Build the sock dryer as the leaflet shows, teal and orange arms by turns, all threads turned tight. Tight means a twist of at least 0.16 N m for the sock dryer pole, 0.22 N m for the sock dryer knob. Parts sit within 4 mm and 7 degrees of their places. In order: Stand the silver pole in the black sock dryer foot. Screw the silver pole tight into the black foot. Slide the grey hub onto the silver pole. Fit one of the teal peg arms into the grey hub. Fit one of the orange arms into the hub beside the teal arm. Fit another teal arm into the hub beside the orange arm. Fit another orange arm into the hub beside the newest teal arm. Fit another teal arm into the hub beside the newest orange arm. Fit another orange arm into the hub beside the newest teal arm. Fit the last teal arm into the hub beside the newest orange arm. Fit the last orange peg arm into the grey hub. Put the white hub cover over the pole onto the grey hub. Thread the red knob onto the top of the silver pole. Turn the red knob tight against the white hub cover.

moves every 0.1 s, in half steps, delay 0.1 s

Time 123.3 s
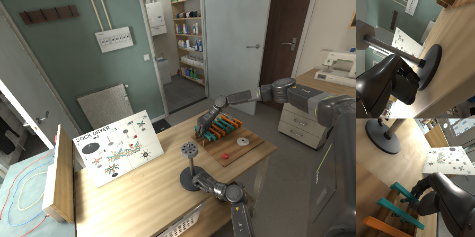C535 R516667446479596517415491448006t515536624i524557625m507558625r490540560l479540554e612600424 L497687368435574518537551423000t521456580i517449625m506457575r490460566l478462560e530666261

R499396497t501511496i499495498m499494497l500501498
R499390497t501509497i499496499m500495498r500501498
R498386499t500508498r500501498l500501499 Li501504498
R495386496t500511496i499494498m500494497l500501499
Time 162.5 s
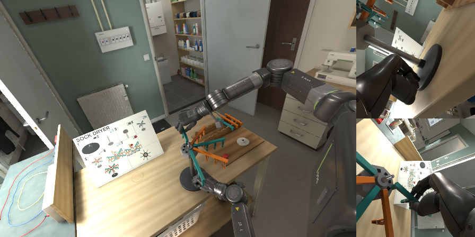C535 R489625403468589533407477472007t515535624i524557625m506557625r490543556l478542550e599577422 L497687368435574518537551423000t521456580i517449625m506457575r490460566l478462560e531666261

R498502499t501510497m500495498
R500508500
R501512498i499495498
R499512497t501510497m500496498
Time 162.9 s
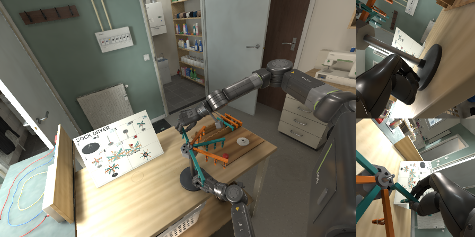C535 R489626403468589533407477472008t515535624i524557625m506557625r490543556l478542550e599577422 L497687368435574518537551423000t521456580i517449625m506457575r490460566l478462560e531666261

R501508498t501509497i499496498
R503504499 Li501503498
R502504501498500495500
R496508500495500487500t501512496i499493498m499494497
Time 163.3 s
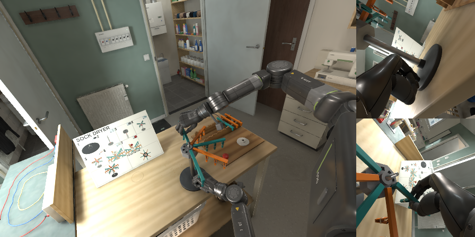C535 R490628403468589533407477472008t515535624i524557625m506558625r490543556l478542550e600579422 L497687368435574518537551423000t521456580i517449625m506457575r490460566l478462560e531666261

R488510502493500482500t501515495i498492498m499493497
R487514501493498480500t501516494i498491497m499492496
R489516500494498482500
R492516499494500489500t501516495m500493497
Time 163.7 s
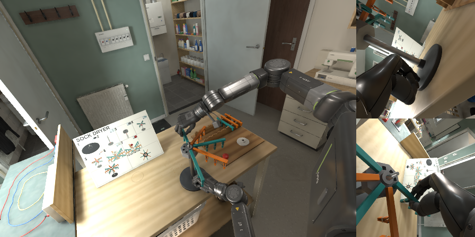C535 R489630403478593529405486473007t515535624i523557625m506557625r490543556l478542550e595576421 L497687368435574518537551423000t521456580i517449625m506457575r490460566l478462560e531666261

R496512500494500493500
R497506501t501515495i499492497
Rt501514495i499493497
Rt501511496i499494498m500494497
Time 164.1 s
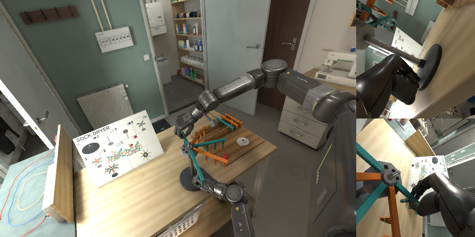C535 R489633403484595526404491473007t515535624i523557625m506557625r490543556l478542550e593576420 L497687368435574518537551423000t521456580i517449625m506457575r490460566l478462560e531666261

Rt500510497m500495498
Ri499495498
R501500498500502500500t500508498i499496499m499496499
R513500501500514500500t500503499i500499499m500499499
R530500502500526500500t500499500i500501500m500501500
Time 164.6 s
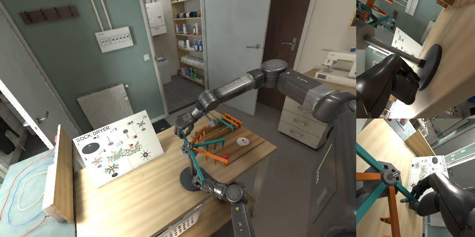C535 R489633403483595526404491473008t515534624i523557625m507557625r490543556l478542550e593576420 L497687368435574518537551423000t521456580i517449625m506457575r490460566l478462560e531666261

R541498500500534500500i500501500
R550498495501536498500t500498500i500501500m500502500e520494504
R550498489501534498500t500498500i500502500m500503500e518492503
R546498483500534500500t500494500i500506500m500507500r500499501l500499501e511490500
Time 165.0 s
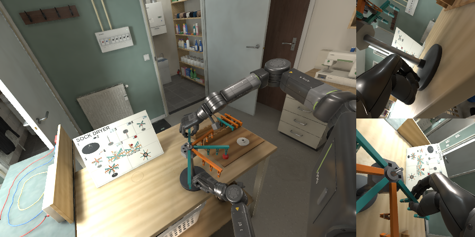C535 R497633403489595529401491494011t515533624i524560625m507559625r490543556l478542550e597576422 L497687368435574518537551423000t521456580i517449625m506457575r490460566l478462560e531666261

R542500479500536500500t500492500i500508500m500507500r500499502l500499503e502498501
R533496479500534500500t500495500m500506500r500498506l500498506e491494496
R515480485501520498500t500498500i500503500r500499504e491486496
R506462496r500498506l500499503
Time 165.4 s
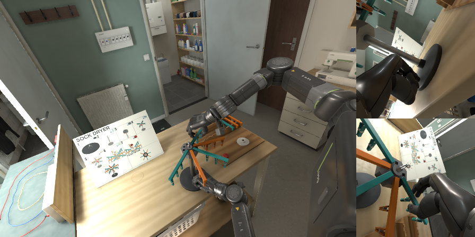C535 R506633400496595530402490517026t515526624i524567625m507566625r490542558l478540553e598575422 L497687368435574518537551423000t521456580i517449625m506457575r490460566l478462560e531666261

R509442515501498498500i500499500r500499505l501500502
R520442535498492499500
R542460559498484499500l501500502
R561484578498476499500r500500501l500500502
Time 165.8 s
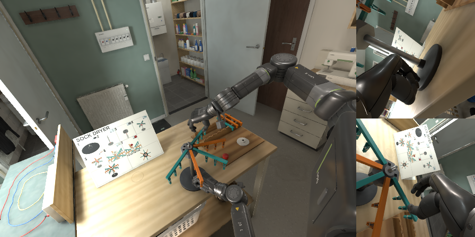C535 R509624402497595531402491518027t515526624i524568626m507567625r490540565l479539557e603571422 L497687368436574519537551423000t521456580i517449625m506457575r490460566l478462560e531666261

R569498588498474499500e620522505
R569502588498474499500e610524497
R567508587498474499500e600524490
R567516587499474497500
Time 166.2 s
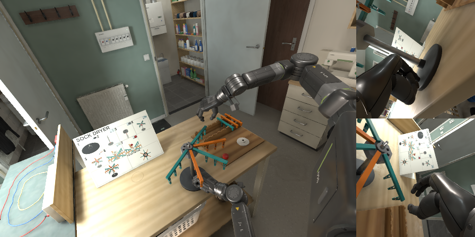C535 R522622419492596528400491502026t515526624i524567626m507567625r490540566l478539559e625575423 L497687368435574518537551423000t521456580i517449625m506457575r490460566l478462560e531666261

R567524587501474498500
R566532584500476500500
R563542581498476499500
R562548580499476497500
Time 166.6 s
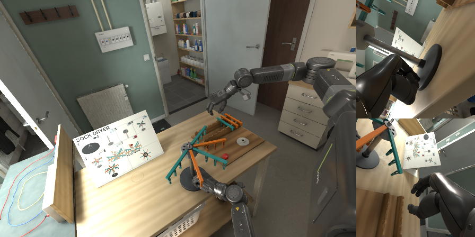C535 R535626436488596526401492485026t515526624i524567626m507567625r490540566l478539559e641581420 L497687368435574518537551423000t521456580i517449625m506457575r490460566l478462560e531666261

R557554576499476497500
R557560572501478498500
R557564572500478500500
R555566571500478500500
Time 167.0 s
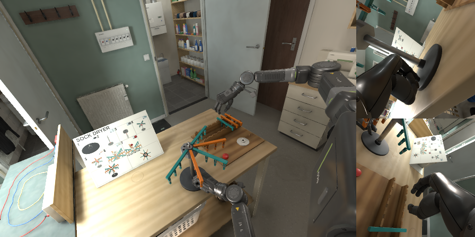C535 R548637452485596523405492470026t515526624i524567626m507567625r490540566l478539559e646585419 L497687368435574518537551423000t521456580i517449625m506457575r490460566l478462560e531666261

R553564570498478499500e479512509 Li501504498
R551566569501478498500e467512510
R549572564501480498500e458518513
R542578555501484498500
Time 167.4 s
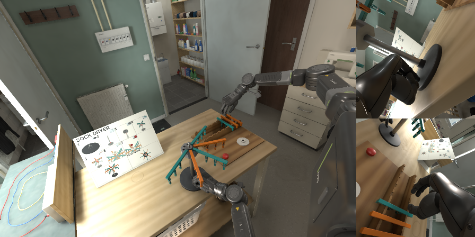C535 R559651467482597519410492456026t515526624i524567626m507567625r490540566l478539559e642588420 L497687368435574518537551423000t521456580i517449625m506457575r490460566l478462560e531666261

R528582538501490498500
R513580521501494498500
R502566505e473542502
R498546499e485536500
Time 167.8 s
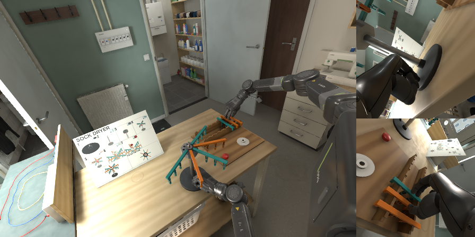C535 R566667475481597517414493449026t515526624i524567626m507567625r490540566l478539559e633595422 L497687368435574518537551423000t521456580i517449625m506457575r490460566l478462560e531666261

R499524497e494520500
Re498508499
hold
hold
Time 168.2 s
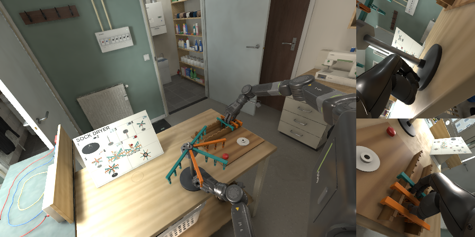C535 R566673475481597517415493448026t515526624i524567626m507567625r490540566l478539559e631599422 L497687368435574518537551423000t521456580i517449625m506457575r490460566l478462560e531666261

R498500499
R498500499499500502500t500505500i500495500m500495500
R496502498t500509500
R496502498t500504500i500494500m500495500
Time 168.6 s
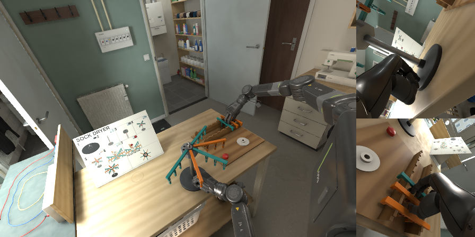C535 R566674475481597517415492449022t515528624i524565626m507565625r490540566l478539559e631600422 L497687368435574518537551423000t521456580i517449625m506457575r490460566l478462560e531666261

Rt500504500i500494500m500495500
R498500499t499500500i500499500m500499500
Rt501511497i499495498m499495498r500500499l501500499
Rt500501500i500498500m500498500r500500501l500500501
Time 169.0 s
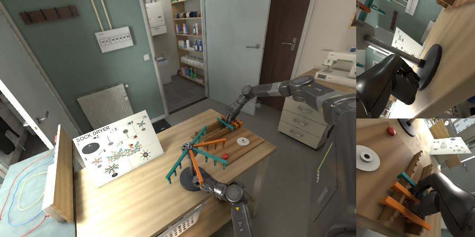C535 R566674475481597517415492449012t515533624i524560626m507561625r490540566l478539559e631600422 L497687368435574518537551423000t521456580i517449625m506457575r490460566l478462560e531666261

Rt501507498i499495499m500496499r500500499l501500500
Rt502519493i498489496m500490496r500500498l500500498
Rt504533484i497483493m499485492r500500497
R499486497t503528487i498486494m499487493r500500497l501500497
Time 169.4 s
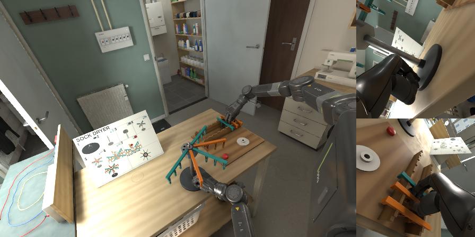C535 R566674475481597517415492449007t515536624i523558625m507558625r490540565l479539558e631600422 L497687368435574518537551423000t521456580i517449625m506457575r490460566l478462560e531666261

R499468497t503526489m499488494r500500497l501501498
R498446499t502523490i498487495m498489495r500500497l501501498
R498424499t502520492i498489496m498490496r500500497l500500498
R493408495t502516494i498492497m499492497r500500497l500500498
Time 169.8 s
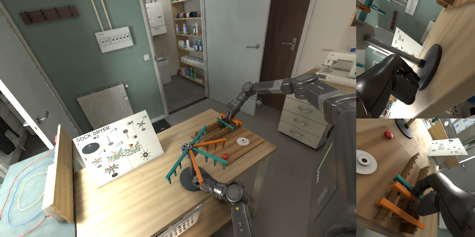C535 R566667475481597517415492448006t515536624i524557625m506558625r490540561l479540555e633598422 L497687368435574518537551423000t521456580i517449625m506457575r490460566l478462560e531666261

R488396488499502502500t502513495i498493497m500494497l500500498
R472398475499504502500t501511496i499494498m500495497r500501497l500501498
R454408459501506503500t501509497i499495498m499495498l500501498
R441422445503506503500t501512497i499494498
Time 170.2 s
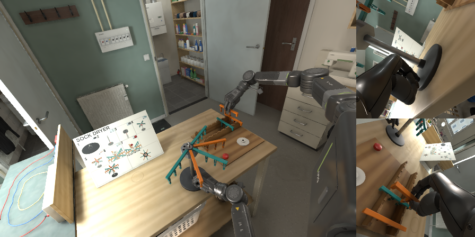C535 R562647471480596518414491450007t515536623i524558625m506558625r490541558l479541553e639591421 L497687368435574518537551423000t521456580i517449625m506457575r490460566l478462560e531666261

R435428438502506505500t502517494i498491497m499492496r499501499l500501499
R433430437502508505500t502518493
R431432436502508505500t502517494r499501499
R430432436504508506500t501516494m500493497r500502499
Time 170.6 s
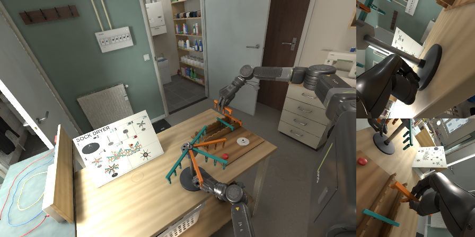C535 R550633459478595521412490454007t515536624i523558625m506558624r490541557l478542551e643588420 L497687368435574518537551423000t521456580i517449625m506457575r490460566l478462560e531666261

R428436433502508505500
R427442430502508505500t501515495
R424450429502510505500t501514495i499492497e474482506
R421458425503510508500m500493497e466482509 Li501504498
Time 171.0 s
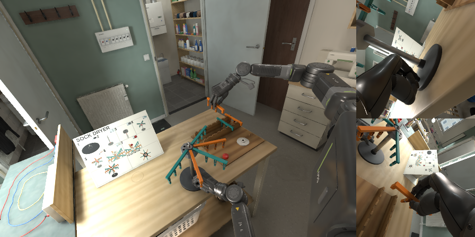C535 R536620446476594524410487459007t515536624i523558625m506558625r490543556l478542551e640586421 L497687368435574518537551423000t521456580i517449625m506457575r490460566l478462560e531666261

R419468425503510508500t501513496e457480510
R418480422504510506500i499493498m500494498
R414486420504510506500t501512496
R414496420504510506500i499494498
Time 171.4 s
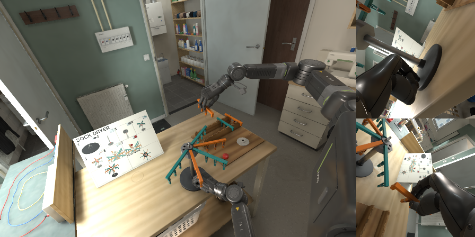C535 R520614431474592529408484465007t515535624i524557625m507558625r490543556l478542551e632582423 L497687368435574518537551423000t521456580i517449625m506457575r490460566l478462560e531666261

R415502419503510508500t501510497m499495498
R415506419503510508500t501509497i499495498m499496498
R415508419503510508500t501507498i499496499e409492499
R423514426502510505500e415492495
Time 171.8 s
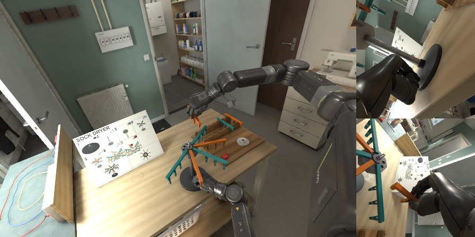C535 R503615415471590533406481471008t515535624i524557625m506558625r490543556l478542551e616580424 L497687368435574518537551423000t521456580i517449625m506457575r490460566l478462560e531666261

R432526434502508505500t501508498
R450540453503506503500
R472546475501504503500m500497499
R491538492t500507498
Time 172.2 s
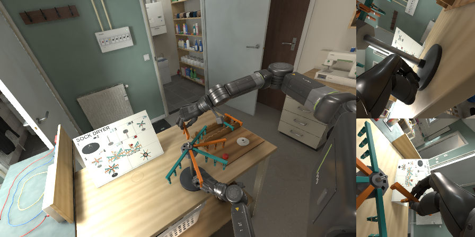C535 R491621403471589536405478476008t515535624i523558626m506558625r490543556l478542551e601580423 L497687368436574519537551423000t521456580i517449625m506457575r490460566l478462560e531666261

R498520499i500497499m500498499
Rt500506498r500500501
Rt500505499r500499502l500499501
Rl500499502
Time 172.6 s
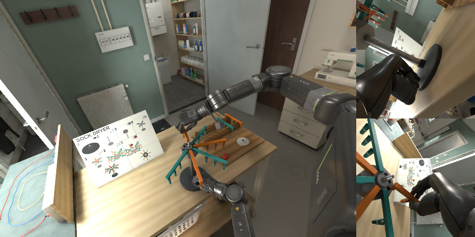C535 R490625403470589536405478476008t515535624i524558626m506559625r490543556l478542551e599583423 L497687368435574518537551423000t521456580i517449625m506457575r490460566l478462560e531666261

R498500499t501506498
R496506498500502500500
R494510498500504500500t501505498i499498499
R494512498t501507498i499497499l501500500
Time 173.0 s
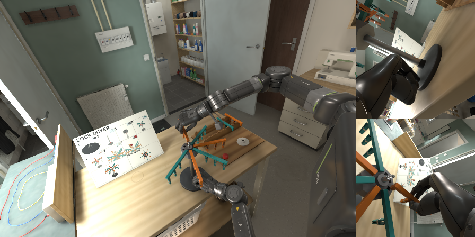C535 R490626403470589536405478477008t515534624i524557625m506559625r490542558l478541553e599584423 L497687368435574518537551423000t521456580i517449625m506457575r490460566l478462560e531666261

R498510499t501510497i499495498m500496498
R502508501t501514495i499493497m500494497r500501499l501501499
R504506500501502498500t502515495m500493497
R502506501499502493500i499493498r500501498l500501498
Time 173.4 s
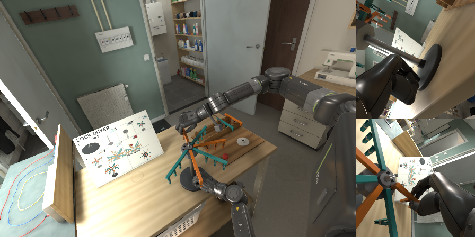C535 R490628403471589536405478478007t515535624i524557625m506558625r490543558l479541552e599585423 L497687368435574518537551423000t521456580i517449625m506457575r490460566l478462560e531666261

R496508500495504487500t502517494i498492497m499492496
R490512502494504482500i498491497
R489514500494504482500
R491516501493502486500t502516495i499492497m500493497
